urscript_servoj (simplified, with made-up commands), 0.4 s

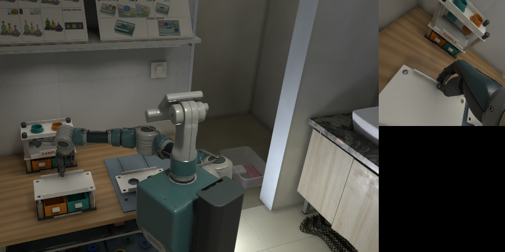R joints 85 3 -89 49 61 -77 75, 708 48 124, -16 12 -98, 89 -40 -19, 0, tips 14 40 124, 23 52 125, 7 53 125, -10 43 56, -22 42 50. Torso joints 686. Base. Camera -563 638 1092, 61 -64 -47, -70 -71 7
servoj([1.4771, 0.0500, -1.5517, 0.8532, 1.0668, -1.3422, 1.3064])
rq_move(255)
set_thumb([0.014, 0.040, 0.124])
set_index([0.023, 0.052, 0.125])
set_middle([0.007, 0.053, 0.125])
set_ring([-0.010, 0.043, 0.056])
set_little([-0.022, 0.042, 0.050])
set_torso([0.686])
set_base([0.000, 0.000, 0.0000])

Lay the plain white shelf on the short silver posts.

servoj([1.4669, 0.0456, -1.5499, 0.8397, 1.0669, -1.3340, 1.2980])
rq_move(253)
set_thumb([0.021, 0.078, 0.103])
set_index([0.020, 0.039, 0.119])
set_middle([0.004, 0.036, 0.114])
set_little([-0.021, 0.041, 0.051])
